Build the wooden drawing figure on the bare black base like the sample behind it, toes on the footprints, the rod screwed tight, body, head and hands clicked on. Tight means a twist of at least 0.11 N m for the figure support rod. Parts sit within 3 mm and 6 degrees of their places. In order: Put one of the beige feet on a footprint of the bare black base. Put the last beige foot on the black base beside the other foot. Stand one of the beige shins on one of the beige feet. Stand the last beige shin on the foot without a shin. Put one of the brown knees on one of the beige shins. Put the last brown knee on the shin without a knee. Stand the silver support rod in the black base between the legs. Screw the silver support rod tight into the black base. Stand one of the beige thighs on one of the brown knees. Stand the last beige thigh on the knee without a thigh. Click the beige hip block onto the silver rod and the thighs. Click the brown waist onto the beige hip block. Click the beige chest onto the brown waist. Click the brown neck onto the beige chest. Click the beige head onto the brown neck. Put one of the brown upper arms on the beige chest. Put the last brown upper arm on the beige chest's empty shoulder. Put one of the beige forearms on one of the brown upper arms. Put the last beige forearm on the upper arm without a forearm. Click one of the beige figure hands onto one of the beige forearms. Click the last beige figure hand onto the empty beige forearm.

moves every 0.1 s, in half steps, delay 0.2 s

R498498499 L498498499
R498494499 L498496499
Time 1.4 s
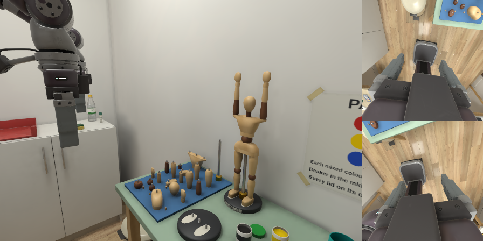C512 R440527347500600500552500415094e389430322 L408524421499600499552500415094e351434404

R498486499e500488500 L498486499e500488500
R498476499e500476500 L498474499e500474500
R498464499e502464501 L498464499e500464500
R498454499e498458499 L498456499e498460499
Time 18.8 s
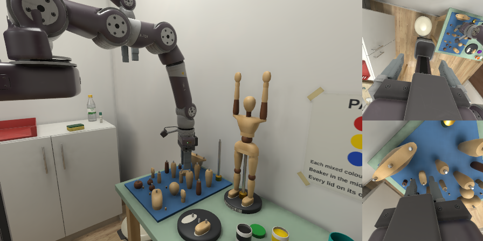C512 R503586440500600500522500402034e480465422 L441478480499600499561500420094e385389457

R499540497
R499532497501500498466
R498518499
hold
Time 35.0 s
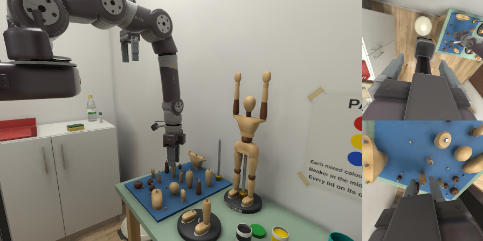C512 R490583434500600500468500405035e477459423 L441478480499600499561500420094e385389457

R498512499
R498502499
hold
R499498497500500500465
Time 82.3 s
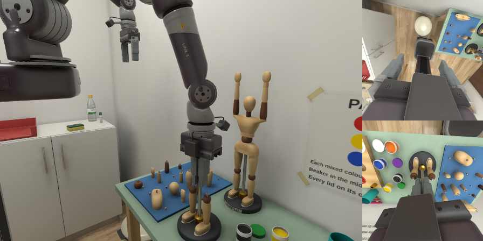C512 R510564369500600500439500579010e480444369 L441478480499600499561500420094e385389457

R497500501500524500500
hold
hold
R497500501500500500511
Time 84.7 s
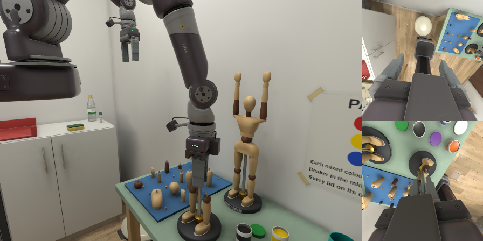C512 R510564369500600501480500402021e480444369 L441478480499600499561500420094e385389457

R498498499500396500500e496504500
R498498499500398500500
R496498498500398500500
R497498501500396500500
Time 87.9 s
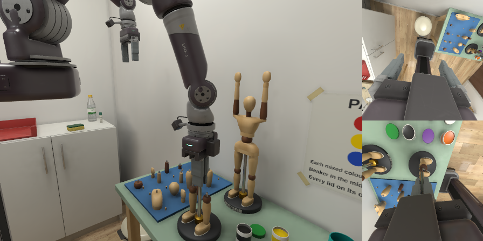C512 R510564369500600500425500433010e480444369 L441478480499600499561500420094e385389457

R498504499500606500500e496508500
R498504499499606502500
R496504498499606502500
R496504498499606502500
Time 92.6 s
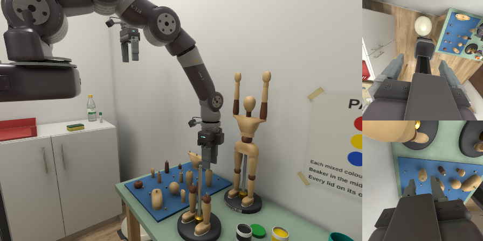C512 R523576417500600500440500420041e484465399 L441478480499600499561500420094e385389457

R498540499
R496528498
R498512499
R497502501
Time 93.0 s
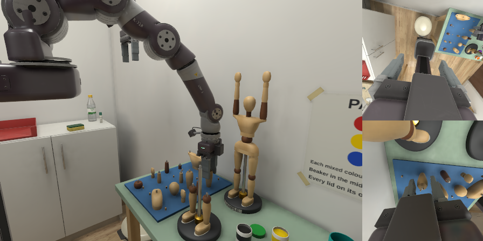C512 R523586417500600500441500420041e483474399 L441478480499600499561500420094e385389457

hold
R498498499500500500460
hold
R498498499
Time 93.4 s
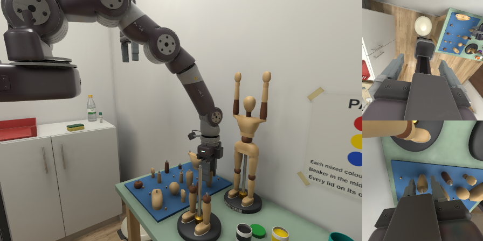C512 R523586417500600500441500420037e483475399 L441478480499600499561500420094e385389457

hold
R498494499
R498472499
R497444497
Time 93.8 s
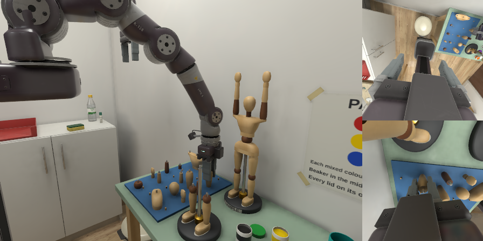C512 R523586417500600500441500420026e483475399 L441478480499600499561500420094e385389457

R495420485
R491408468
R488410445
R484418429
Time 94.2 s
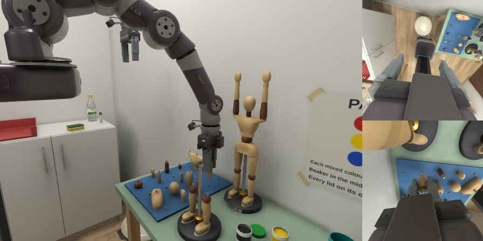C512 R523569412501600501441501419026e483459397 L441478480499600499561500420094e385389457

R483424421
R481426419
R481426419499498502500
R481426419
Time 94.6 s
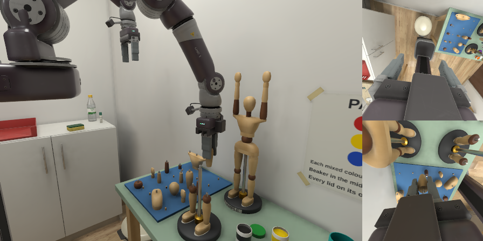C512 R520555398501600501441501419026e480442387 L441478480499600499561500420094e385389457

R482428417
R482430417
R482434413
R480450412497498501500
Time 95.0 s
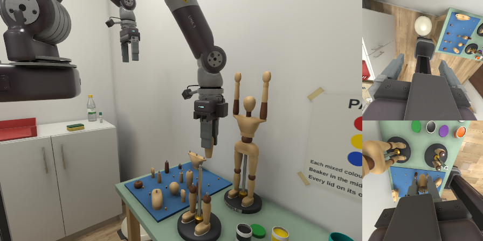C512 R517540381501600501441501419026e474428376 L441478480499600499561500420094e385389457

R484500422
R491554438
R496586464
R495592487
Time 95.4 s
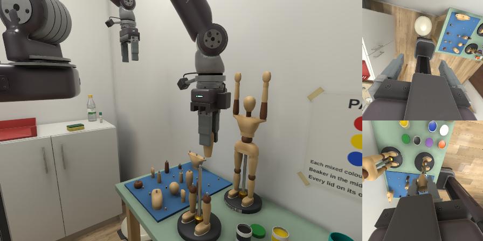C512 R514543363500600501442500418026e473427367 L441478480499600499561500420094e385389457

R494572500
R492546503
R493520501
R496506500
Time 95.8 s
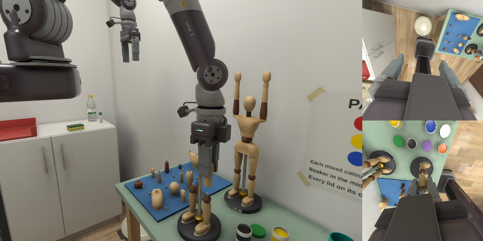C512 R514556363500600500442500418026e478438366 L441478480499600499561500420094e385389457

hold
R499500502
hold
hold
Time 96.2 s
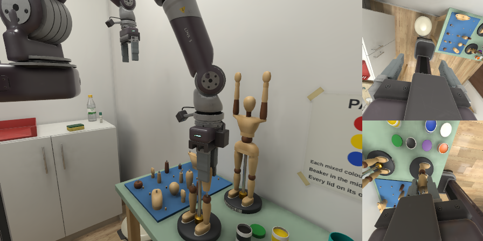C512 R514557363500600500442500418026e479439366 L441478480499600499561500420094e385389457

hold
R496498498
hold
R498500499
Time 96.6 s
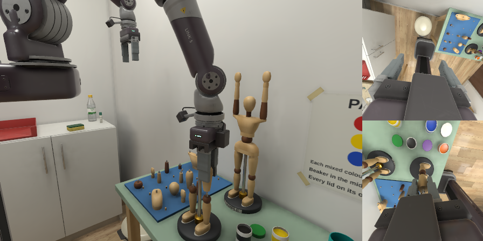C512 R514557363500600500442500418026e479439366 L441478480499600499561500420094e385389457

R498502499497500501500
R498506499
R498510499497500501500
R497510501
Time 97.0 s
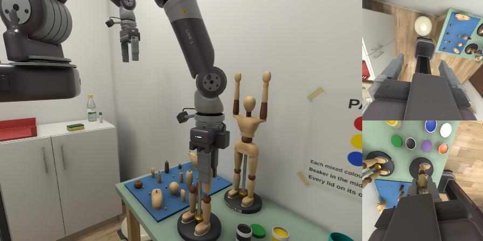C512 R514558363499600499442499418026e479441366 L441478480499600499561500420094e385389457

R497504501
hold
hold
hold
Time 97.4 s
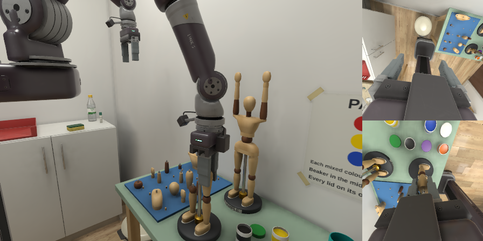C512 R514560363499600498442498419026e480442366 L441478480499600499561500420094e385389457

R498504499
R498510499500500500510
hold
R497500501
hold
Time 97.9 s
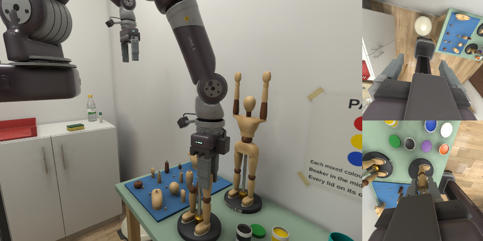C512 R514561363499600498442498419036e480443366 L441478480499600499561500420094e385389457

R497494501
R497474501
R496450505
R489430517
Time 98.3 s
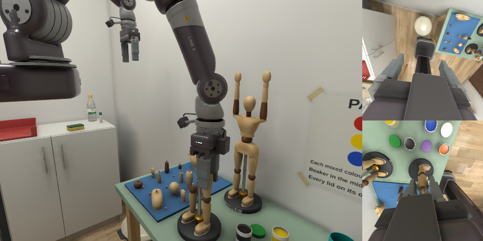C512 R514558363499600498442498419036e480442366 L441478480499600499561500420094e385389457

R479428535500500500504
R470456561502498501500
R466492583502498501500
R469522591
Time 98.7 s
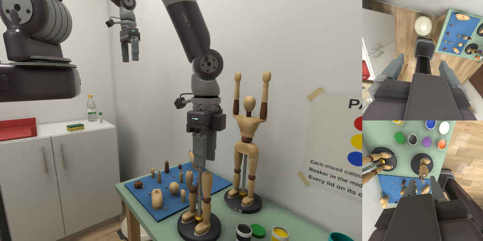C512 R510547370500600499442499418040e474430371 L441478480499600499561500421094e385389457

R477538592
R482546590503498499500
R485550589
R491550589503498499500
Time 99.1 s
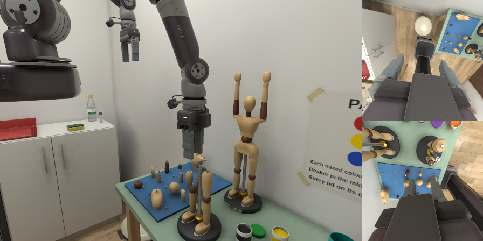C512 R505555391500600499443499418040e474435383 L441478480499600499561500420094e385389457

R498550588
R504552586
R502552579503498499500
R501548550
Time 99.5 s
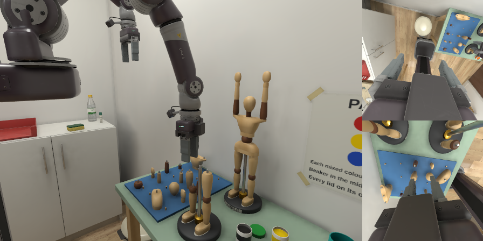C512 R505565407500600499444499417040e476445396 L441478480499600499561500420094e385389457

R500542522
R498526504
R498510499
hold
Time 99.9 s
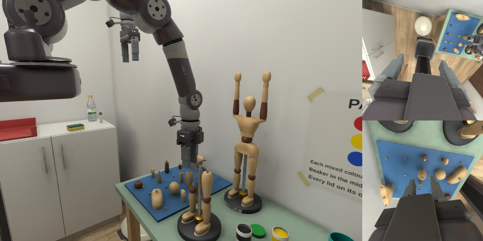C512 R505573414500600499445499417040e477454400 L441478480499600499561500420094e385389457

hold
hold
R497516501
R497532501e498536499
R498544499
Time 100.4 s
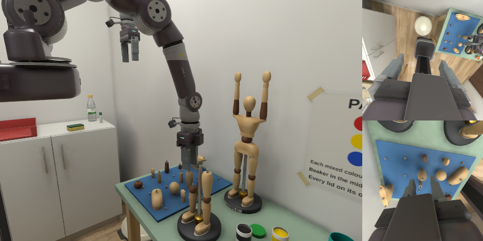C512 R505574414500600500445500417040e477456400 L441478480499600499561500420094e385389457

R498546499
R498540499
R498528499
R498512499
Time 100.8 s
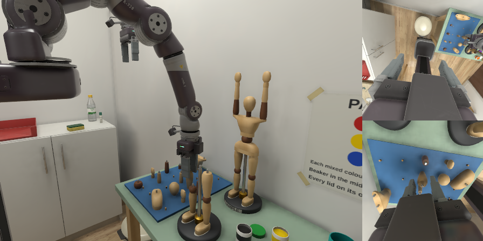C512 R505585414500600500445500417040e478465400 L441478480499600499561500420094e385389457

hold
hold
R497498501503500499460
hold
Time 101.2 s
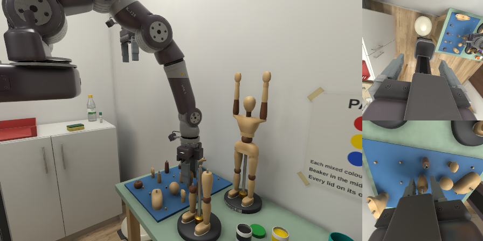C512 R505586414500600500445500417040e478467400 L441478480499600499561500420094e385389457

R498498499500500500500
hold
R498494499
R498476499
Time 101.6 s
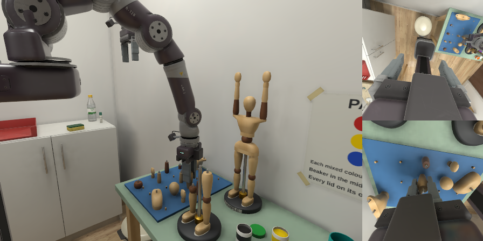C512 R505586414500600501445501417026e478467400 L441478480499600499561500420094e385389457

R498454495
R498434473500498500500
R497424449
R496426431499496502500
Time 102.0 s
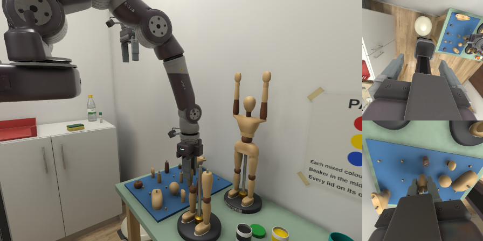C512 R505580413501600501445501417026e477458398 L441478480499600499561500420094e385389457

R496432425497494501500
R496438420497494501500
R493442417497496501500
R494444415499496502500
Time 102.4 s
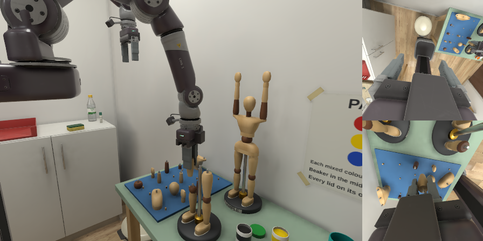C512 R505565399501600501448501415026e476443388 L441478480499600499561500420094e385389457

R494450415499494502500
R498466421497494501500
R500484431
R502506458497498501500
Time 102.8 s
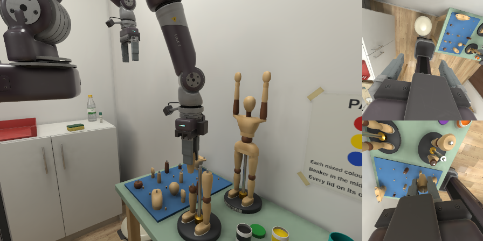C512 R504554382500600501451501413026e474434376 L441478480499600499561500420094e385389457

R503520482
R502518496
R500508500
hold
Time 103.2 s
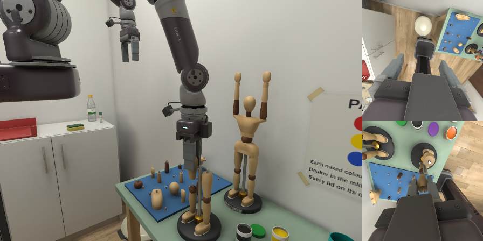C512 R505556374499600500452500412026e475437373 L441478480499600499561500420094e385389457

hold
hold
hold
hold
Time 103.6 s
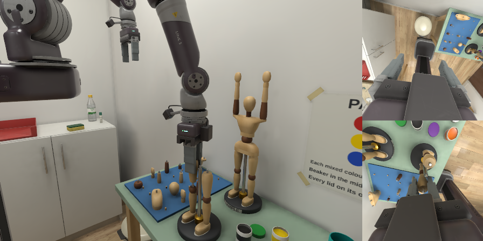C512 R506557374500600500452500412026e475437373 L441478480499600499561500420094e385389457

R497500501
R498504499497500501500
R498510499
R497512501
R497508501
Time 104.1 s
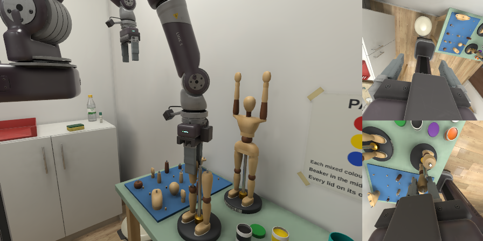C512 R506559374499600499452498412026e476438373 L441478480499600499561500420094e385389457

hold
hold
hold
hold
R498504499
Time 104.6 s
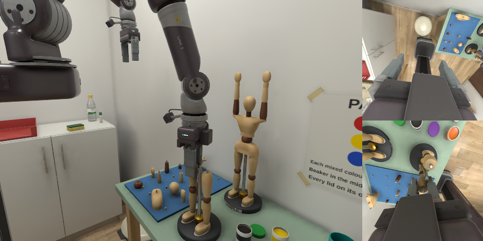C512 R506560374499600499452498412026e477439373 L441478480499600499561500420094e385389457

R498510499500500500510
R497508501
hold
hold
R498492499
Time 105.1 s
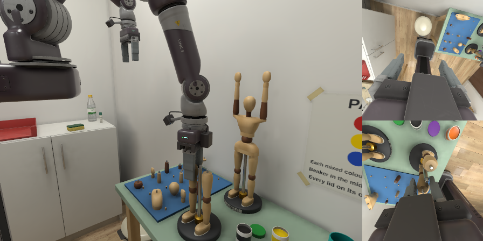C512 R506561374499600499452498412036e477441373 L441478480499600499561500420094e385389457

R497470501
R491450505501506498500
R470452520501528498500
R446470536500550500511
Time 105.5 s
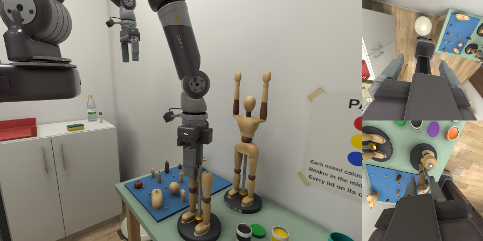C512 R505556374500600499451499413036e475436374 L441478480499600499561500420094e385389457

R435510547500560500500
R432550550500562500500
R435572547503560499500
R437578543503560499500
